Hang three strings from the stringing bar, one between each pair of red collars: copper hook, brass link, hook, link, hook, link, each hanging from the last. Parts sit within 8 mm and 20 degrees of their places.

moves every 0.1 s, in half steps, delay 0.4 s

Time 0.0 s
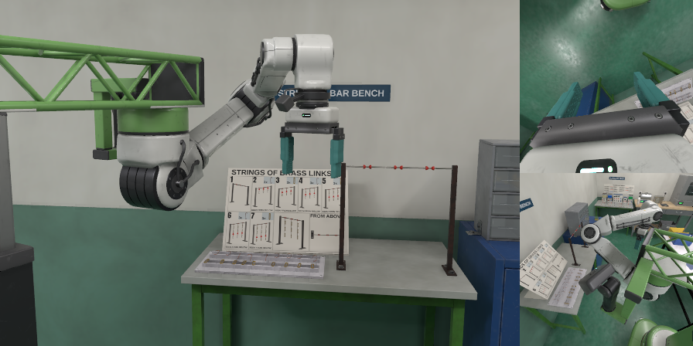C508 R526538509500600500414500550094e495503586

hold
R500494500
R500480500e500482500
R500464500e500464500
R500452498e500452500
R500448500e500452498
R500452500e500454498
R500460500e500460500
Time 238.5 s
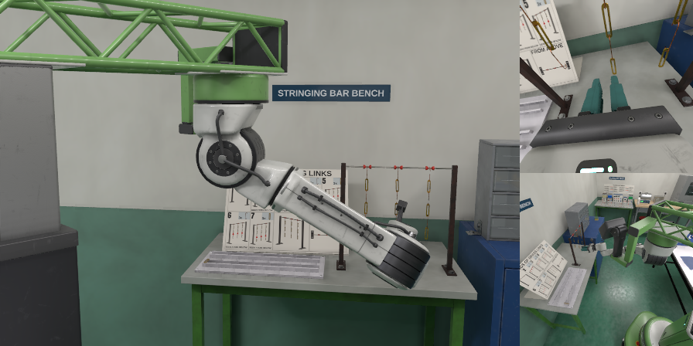C508 R595603628515528595599500485019e566575492

R391506492461500507500e537392575
R396506495461500507500e525400591
R399504501459502507500e514400609
R401502504459502507500e502402619
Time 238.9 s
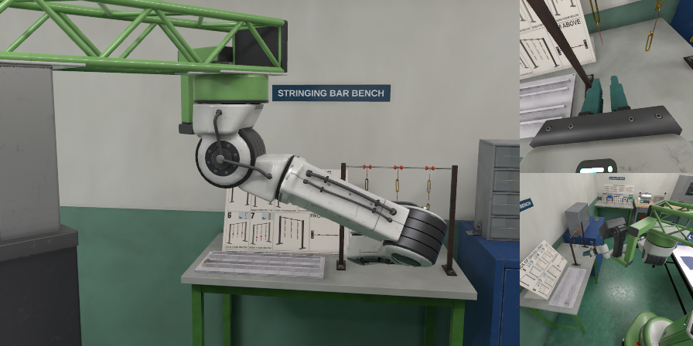C508 R574604622514547587599501484019e573560488

R404502506461500507500
R406502506461500507500
R408500507461502507500
R408502509459502507500
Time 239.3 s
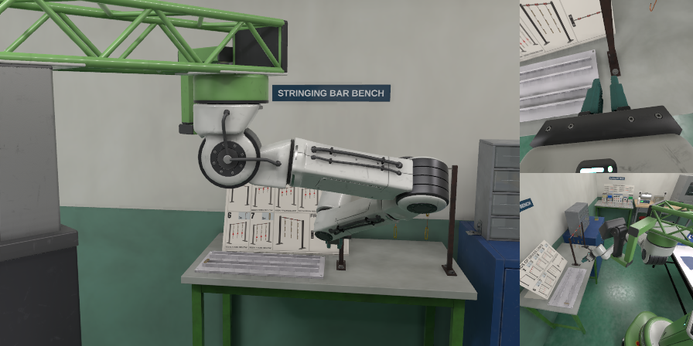C508 R552605621512570570598501483019e579539506

R406504509459502509500
R404504510461502509500
R405504512461502507500
R401506512461502507500
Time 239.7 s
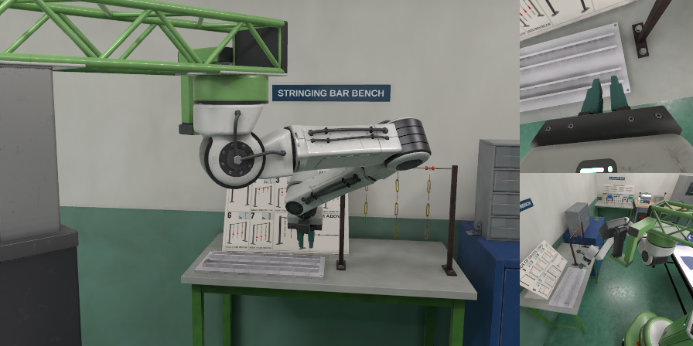C508 R532606622508588548598501482019e575522531

R397506513461502509500
R393508514461502509500
R389510516463500506500
R387512517466500506500e398534582
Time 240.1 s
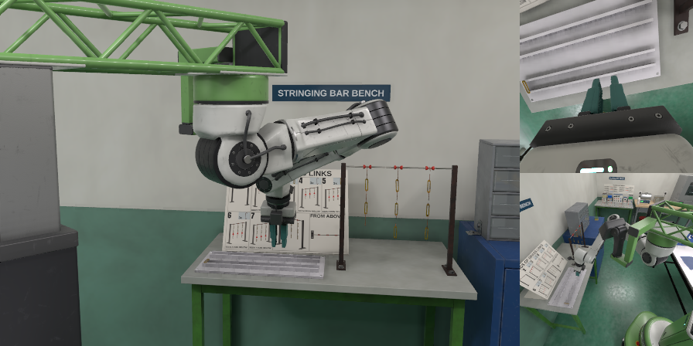C508 R512607624503598521598501480019e562514553

R391514516470502505500e398534570
R397518517476502504500
R409524515484500503500
R426526516
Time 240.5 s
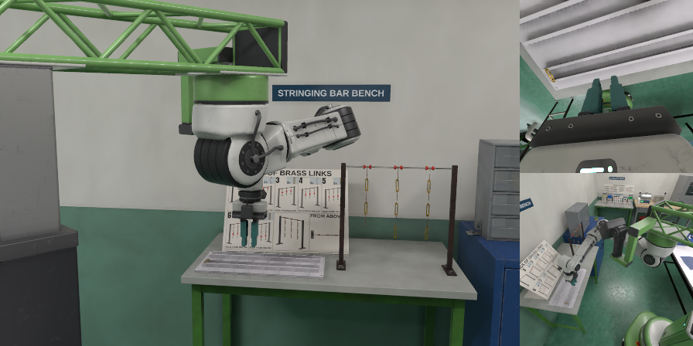C508 R490609628498600493598500479019e544519572

R443526513e445524521
R463524512e463518512
R481520509e479510506
R495512505
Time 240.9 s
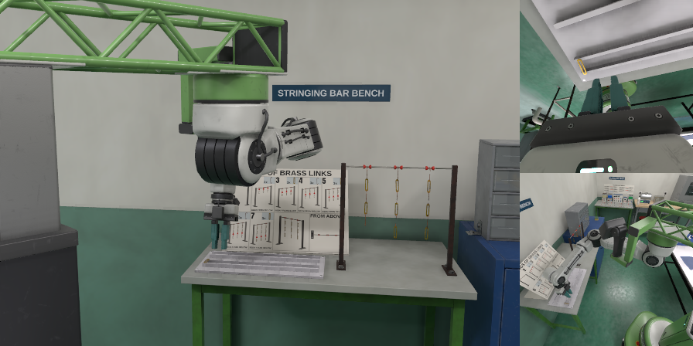C508 R468613632495597475598500478019e524527585

hold
hold
hold
R500504500
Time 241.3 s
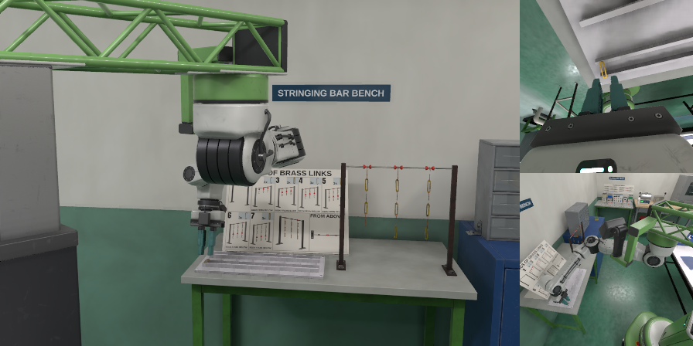C508 R459618634495597475598500478019e515531588

R500512502498502500500
R500514500
R500512500
R500510500
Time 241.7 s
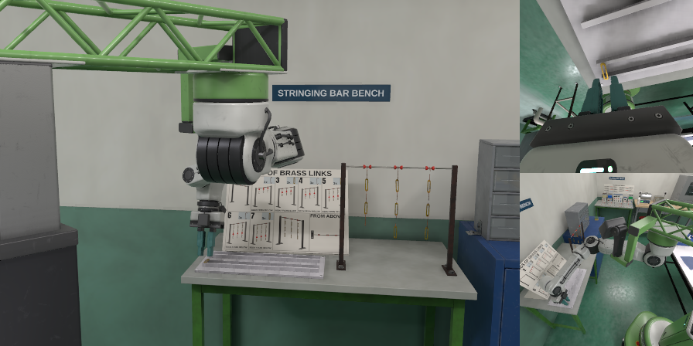C508 R459619634495597475598500478019e515532588

R500510500
R500508500
hold
R500502500500500502500
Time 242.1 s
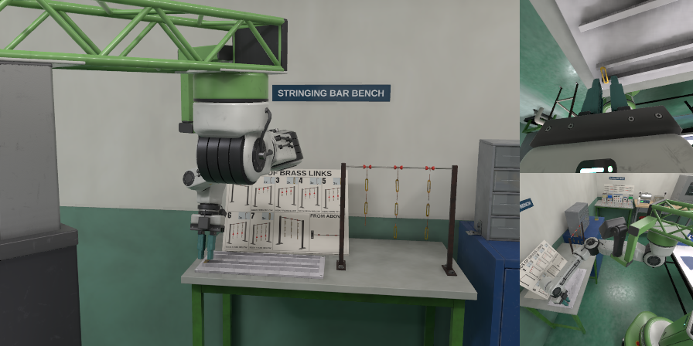C508 R459622635494596474597500477019e514534588

R500500498500500502482
R500500498
hold
hold
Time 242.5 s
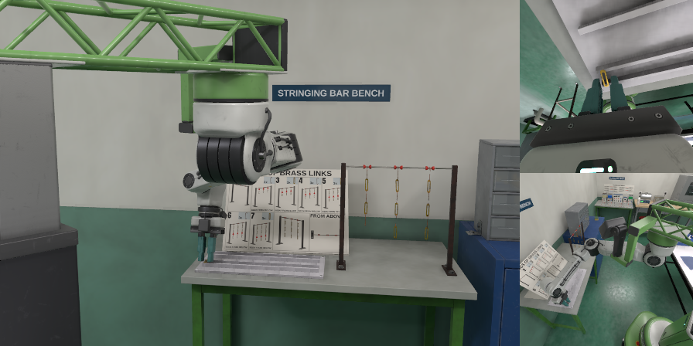C508 R459623635494596474597500477019e514535588

hold
hold
hold
hold
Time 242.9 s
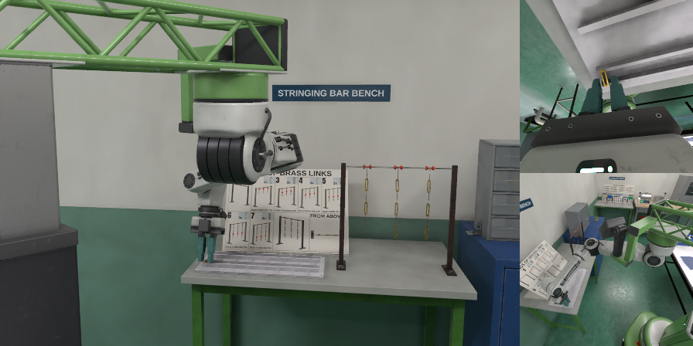C508 R459623635494596474597500477018e514535588

R500498500
R502486500
R506474499
R522464496502500500500e525468494
R539460491506500499500
R561462486512500496500
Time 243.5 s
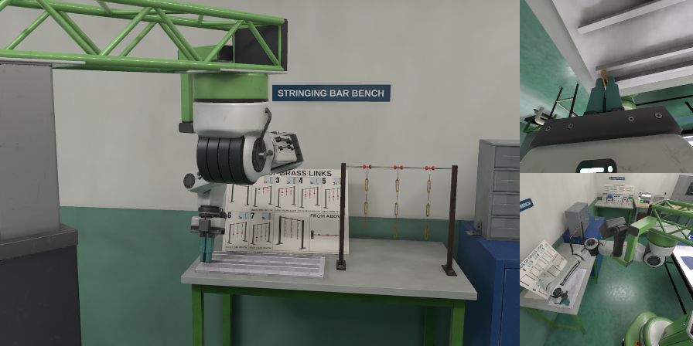C508 R459623635494596474597500477008e514535588

R578472483519500495500
R594482480528498495500e599452447
R600488479534498494500
R598490480536498494500
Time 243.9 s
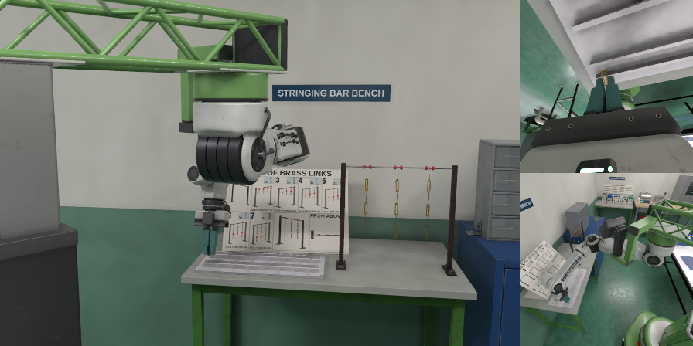C508 R464616634494597476597500477008e520529586

R592492483537498494500
R586494484537500494500
R583494486537500494500
R579496489537498492500e563504429
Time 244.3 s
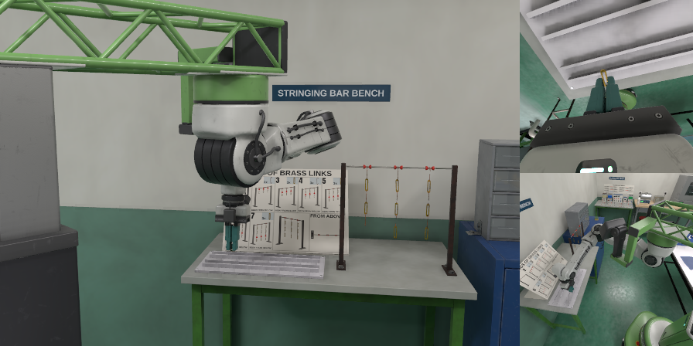C508 R482612630498600495598501478008e539520576

R577498489537498492500
R575496490537498494500
R578496491537498494500
R576494495537498494500
